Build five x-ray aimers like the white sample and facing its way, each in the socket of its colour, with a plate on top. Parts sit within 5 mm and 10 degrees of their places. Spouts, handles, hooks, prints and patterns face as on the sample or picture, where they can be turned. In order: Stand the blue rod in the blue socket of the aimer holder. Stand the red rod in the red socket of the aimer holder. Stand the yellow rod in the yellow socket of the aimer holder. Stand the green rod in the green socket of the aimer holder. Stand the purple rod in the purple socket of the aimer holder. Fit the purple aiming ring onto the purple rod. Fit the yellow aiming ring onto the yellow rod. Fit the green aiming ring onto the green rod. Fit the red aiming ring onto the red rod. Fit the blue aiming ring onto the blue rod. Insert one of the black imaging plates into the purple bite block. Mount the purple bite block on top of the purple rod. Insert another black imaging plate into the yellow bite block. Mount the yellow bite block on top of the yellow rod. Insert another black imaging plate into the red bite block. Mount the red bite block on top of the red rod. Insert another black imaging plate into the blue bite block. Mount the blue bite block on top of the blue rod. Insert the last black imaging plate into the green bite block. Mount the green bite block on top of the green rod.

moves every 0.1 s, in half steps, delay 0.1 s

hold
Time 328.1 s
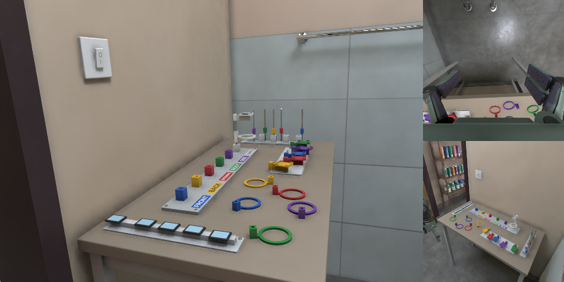C513 R619542407500600500457500410120e671497335

Re493510498
Re482528494
hold
hold
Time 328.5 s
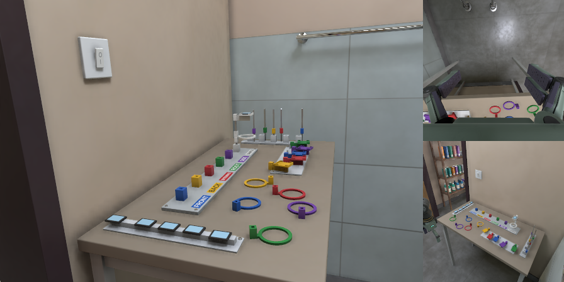C513 R619542407500600500457500410120e668500334

hold
B502500500
B509500500
B520499500
B532498500
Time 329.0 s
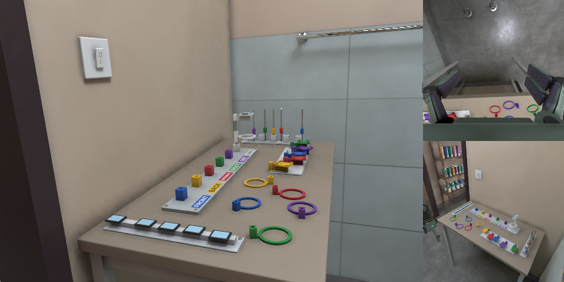C513 R617541408500600500457500410120e665500336

B543498501
B551498501
B558498500
B563497500
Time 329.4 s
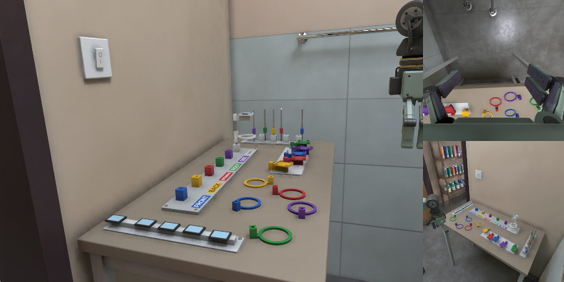C513 R600542417500600500457500409120e646500346

B566497501
B565497501
B563497501
B558497500
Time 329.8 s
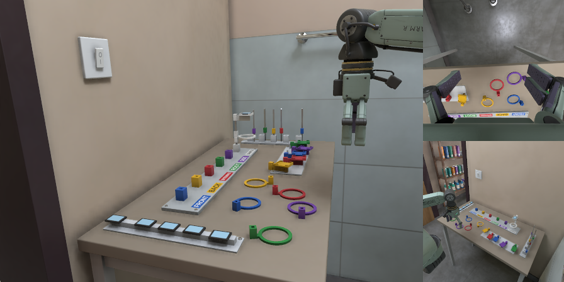C513 R574542430500600500458500409120e621500359

B551498500
B542499500
B531499501
B521499500
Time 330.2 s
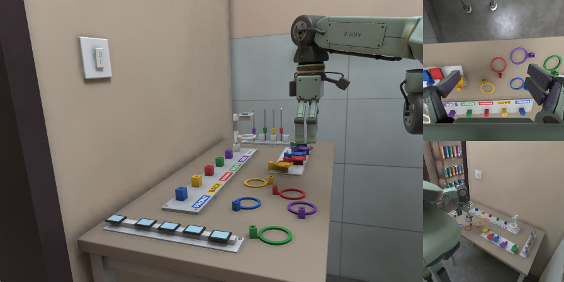C513 R556542440500600500458500409120e604500368

hold
hold
hold
hold
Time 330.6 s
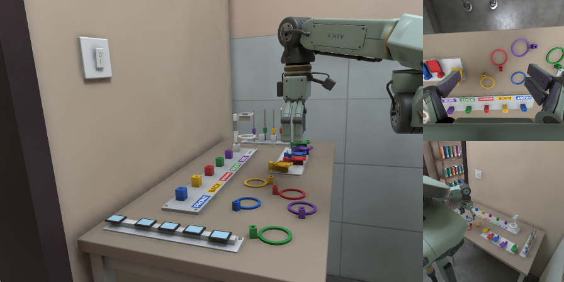C513 R553542442500600500458500409120e603500369

hold
hold
hold
R502492510500498500460
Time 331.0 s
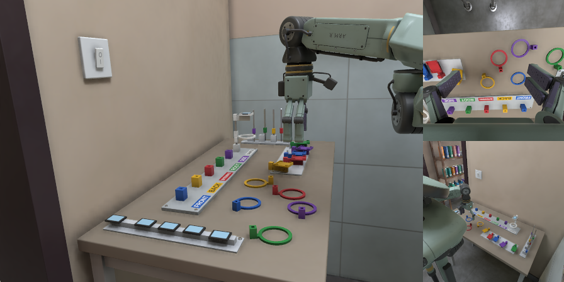C513 R553542442500600500458500409120e603500369

R506484525500496500460
R516482554500488500460
R524484577500478500460e451474533
R526488584500470500460e433488538
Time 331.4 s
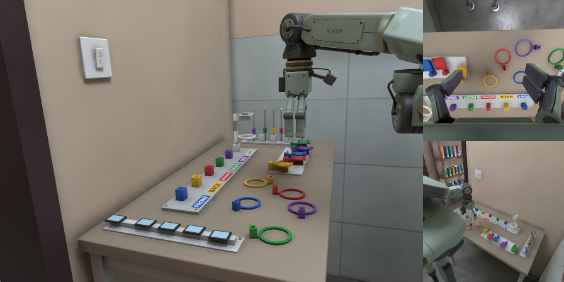C513 R554539448500600500462500408110e600496372

R526492584500466500460e422504541
R526494584502464500460e428496547
R526496584502464500460e437486553
R526494584502462500460e439480561
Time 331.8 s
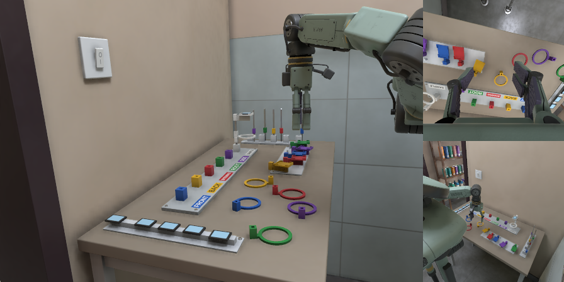C513 R560537466500600500486500401074e584494381

R526494584502462500460e432492567
R523494583502464500466e430502572
R523494583502464500500e434502579
R526494584500462500500e443494583
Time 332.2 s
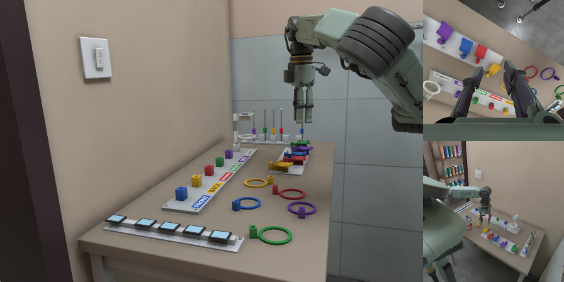C513 R566535487500600500517500401034e566491400

R526494584500462500500e446498588
R526494584502464500500e447508592
R524494585502462500500e454510594
R525494582502462500500e466504593
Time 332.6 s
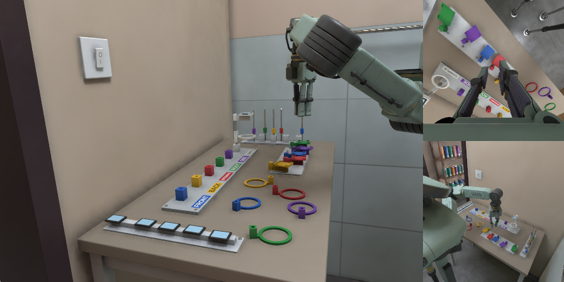C513 R571534503500600499540499408022e558491416

R525494582502464501500e472504592
R526494584502464501500e481498594
R525494582500464500500e487500594
R526494584500462500500e495496592
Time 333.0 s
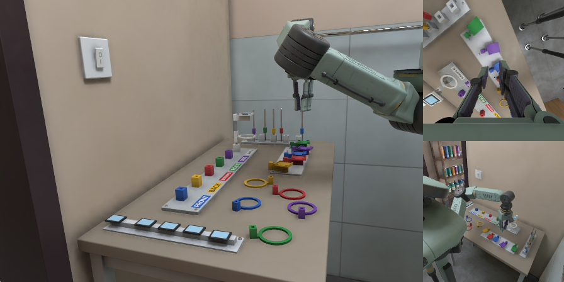C513 R577533523500600500566500425022e551491442

R526496584502462500500e497506594
R525494582502464501500e506498587
R523494583502464501500e515490581
R524494585502464501500e514502587
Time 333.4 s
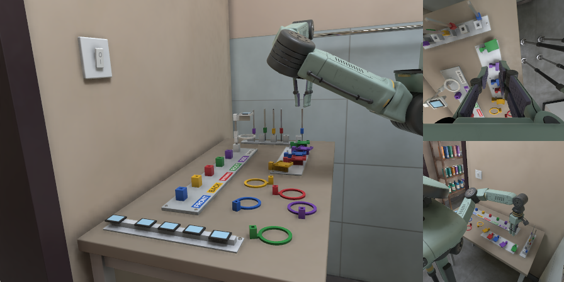C513 R583532542500600499584500446022e552490462

R526496584502466500500e518506588
R523500575502474500500e522498571
R518502563502482500500
R513504542
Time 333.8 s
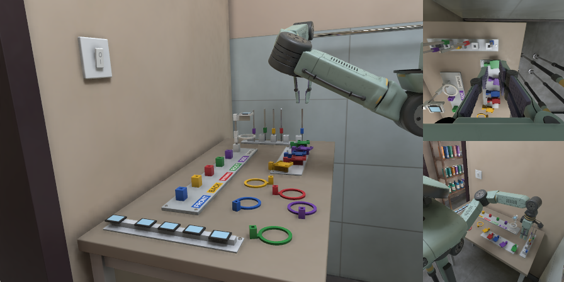C513 R588531559500600499594500467022e557491479

R505508521502498501500
R500508508
R498506500
R500504498500500500500
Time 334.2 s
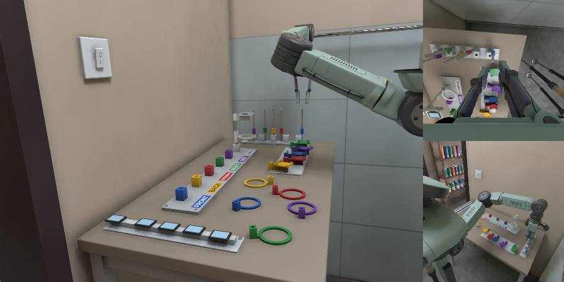C513 R590532563500600500595500469022e558491481

R500502498
hold
hold
R500512506
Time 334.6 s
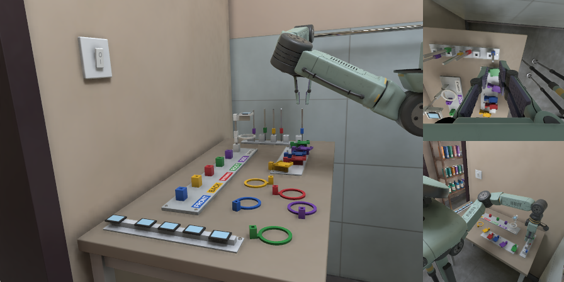C513 R590533563500600500595500469022e558491481

R501526510
R500540508
R501546504
R500540500
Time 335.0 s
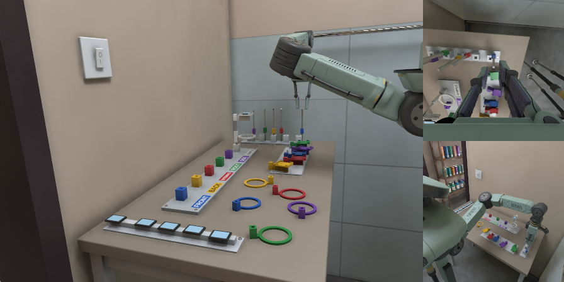C513 R590541565500600500595500469022e556494482

R500526500500500500478
R500514500
R500506500
hold
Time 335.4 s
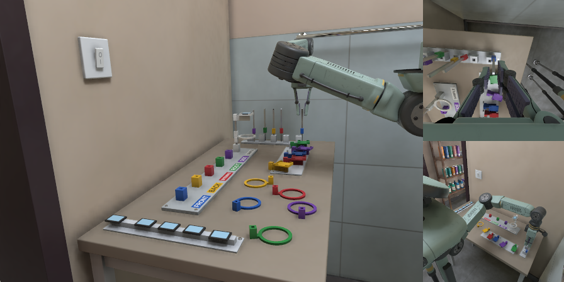C513 R590545565500600500595500469009e556496482

hold
hold
hold
hold
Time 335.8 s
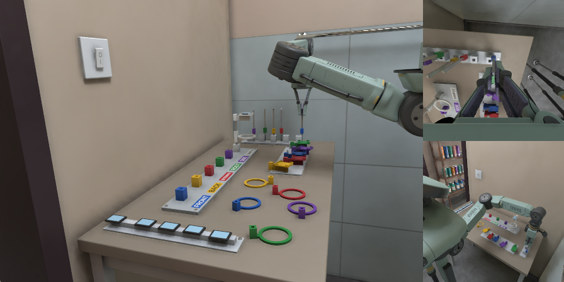C513 R590545565500600500595500469005e556496482

R500484500
R500466498
R494454491
R482452480
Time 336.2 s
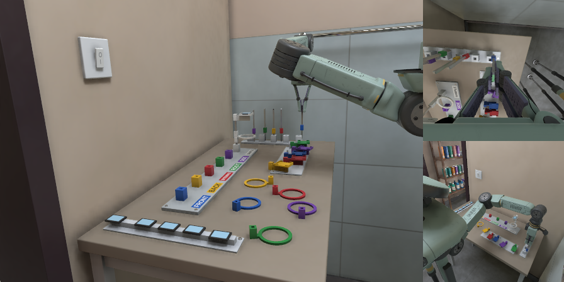C513 R590540564500600500595500469004e556495482

R459464453
R440482429
R429494417500502498500
R427498416
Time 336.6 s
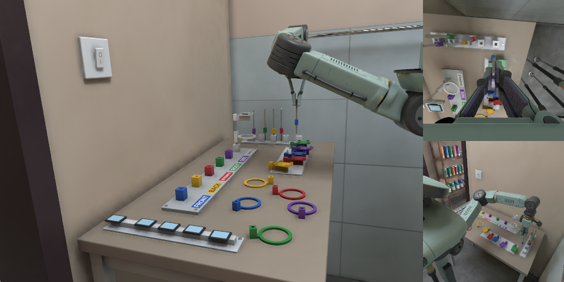C513 R580533553500600501595501469004e554492471

R426498414
R428498413
R426498414498502500500
R426500414
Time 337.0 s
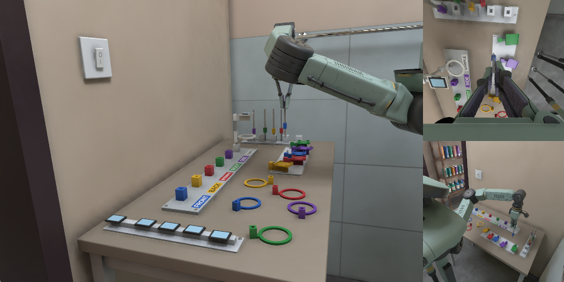C513 R562533532500600501595500468004e548496445

R426500414
R426498414
R429498415500502500500e513508422
R427498416e523494422
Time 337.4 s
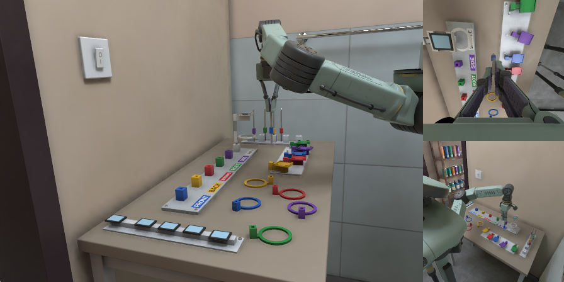C513 R546533513501600501594500467004e549500427

R427498416e523500430
R426498414498502500500e521506439
R426500414e530492439
R429498415e530488447
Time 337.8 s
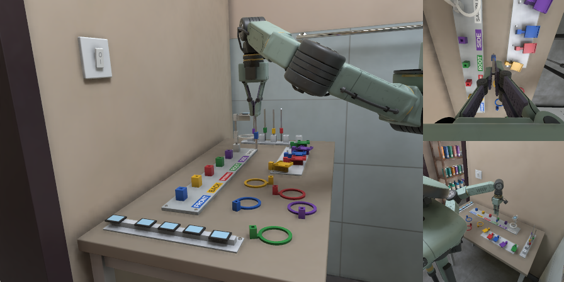C513 R531532496501600500594499465004e553501416

R429496415
R427500416
R426500414498502500500e522498465
R429498415e526482473
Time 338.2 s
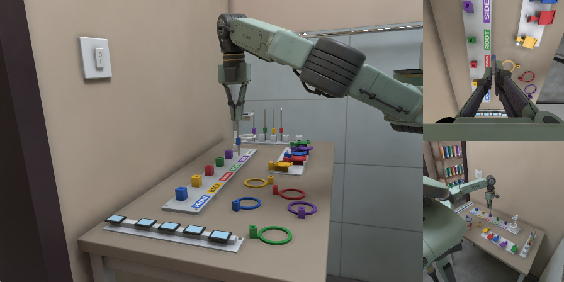C513 R514532476501600500594499465004e559500404

R426496414e519490479
R427498416500502502500
R427500416
R427500416
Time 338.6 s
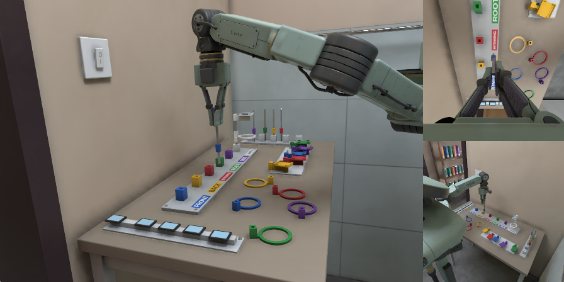C513 R498532456501600501593499464004e562500400

R427498417
R430500421
R442502434
R453506446499502502500
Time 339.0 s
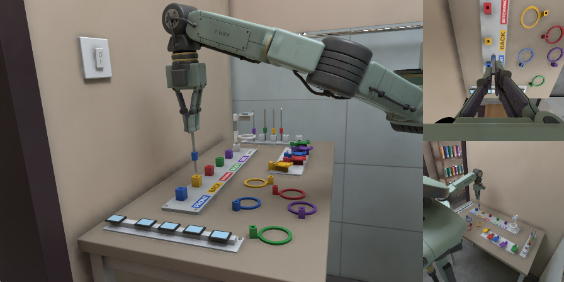C513 R485532441501600501593499464004e560501402

R469508467
R480510480
R490510494
R496508499
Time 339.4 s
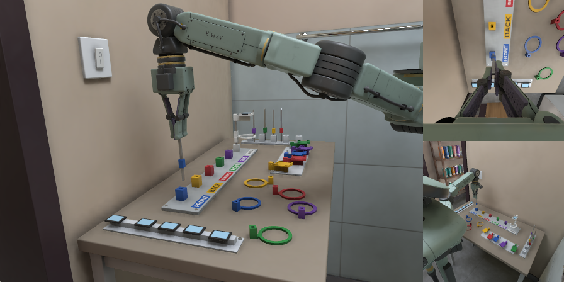C513 R479533434500600500593500463004e558502404

hold
hold
hold
R497508497
R494514493
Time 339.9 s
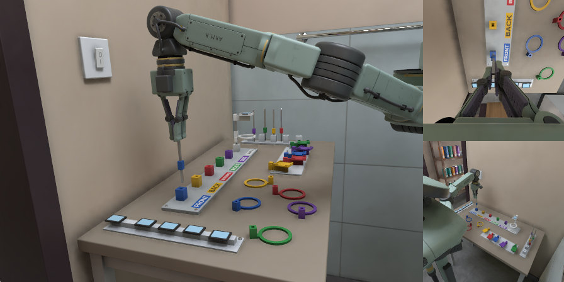C513 R478535434500600500593500463004e558503404

R494518493
R498520499
R500526500
R500530500
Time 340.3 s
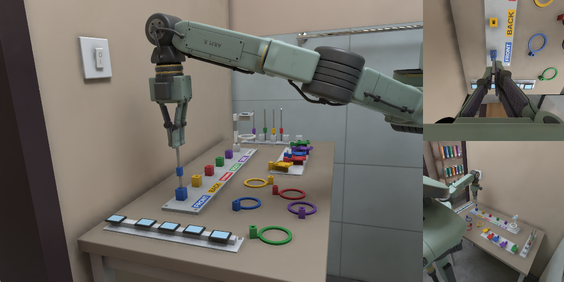C513 R477539433500600500593500463004e558505403

R500530500
R500526500
R500514500
hold
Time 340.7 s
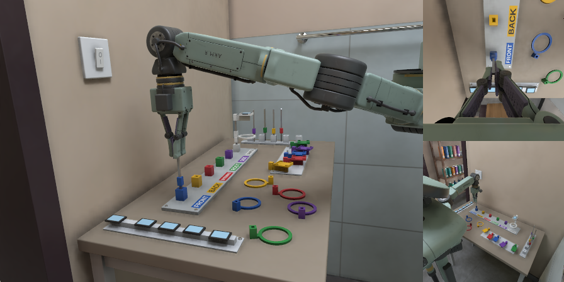C513 R477545433500600500593500463004e558508401

hold
R500500500500500500516
hold
hold
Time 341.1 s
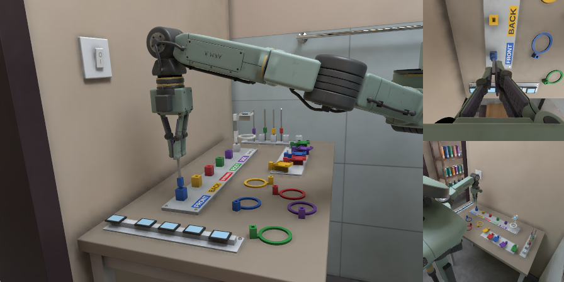C513 R477545433500600500593500463012e558508401

hold
hold
hold
R500492500
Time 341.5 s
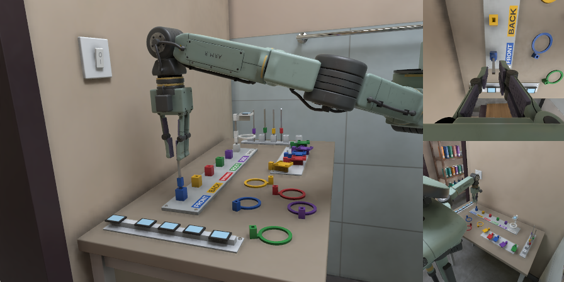C513 R477545433500600500593500463022e558508401

R500476500
R503460505
R510452514500498500500
R523458535500492500500
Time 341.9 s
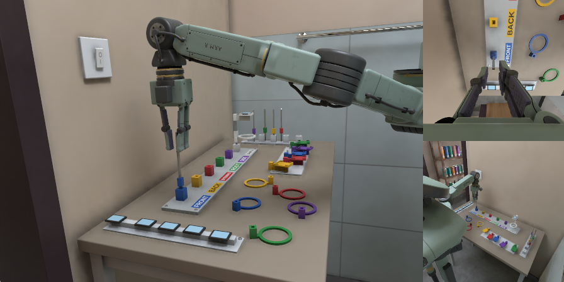C513 R478537434500600500593500463022e558504403

R544472565500484500500
R557488585500476500500
R563496593500468498500
R563496593500464498500
